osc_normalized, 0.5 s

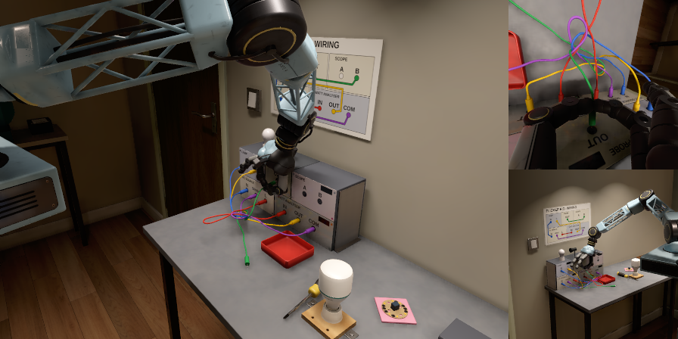R 788 -56 134, 6 44 -90, 19 88 44, 0, tips 0 -11 159, 30 94 176, 0 8 161, -30 94 176. Base. Camera -19 -688 620, 71 59 -38, 64 -77 -1

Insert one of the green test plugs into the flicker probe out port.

[0.028, -0.024, 0.048, -0.010, -0.035, 0.026, 1.00, 0.000, 0.030, -0.020, 0.000, 0.000, 0.000, 0.000, -0.044, -0.036, 0.000, 0.000, 0.000, -0.002, 0.000, 0.001]
